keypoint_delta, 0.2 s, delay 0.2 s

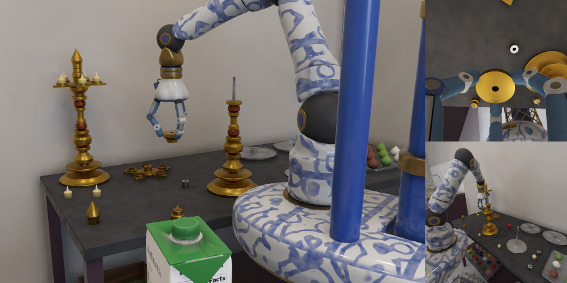R -111 268 1206, -1 100 0, 100 1 2, 46, tips 0 -32 146, 26 15 146, -27 15 146. Base. Camera 443, 0 24 97, 100 0 0

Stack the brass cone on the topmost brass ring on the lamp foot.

R559386503519501517484499483t500510497i489493496m512493496 B500500500
